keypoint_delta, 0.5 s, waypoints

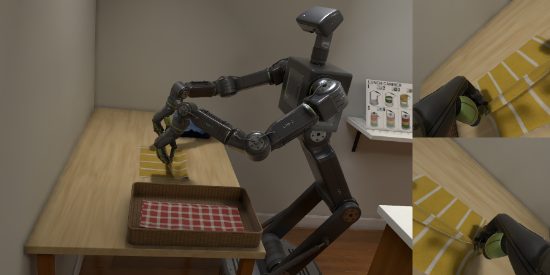R -110 647 1552, 23 97 4, -96 24 -12, 0, tips 13 39 124, 22 49 125, 3 50 125, -13 47 122, -27 49 109. L -71 648 1313, 23 97 3, 97 -23 13, 0, tips 16 -33 123, 21 -46 124, 3 -45 125, -13 -47 122, -28 -49 109. Base. Camera 722, 5 38 93, 99 -13 0

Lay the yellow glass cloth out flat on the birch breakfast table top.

R481514497503498501503499501t506530485i497482491m502492495r500501500l500500500 L486512499504499500504499500t503472488i498516493m502507496r500499500 B500500500
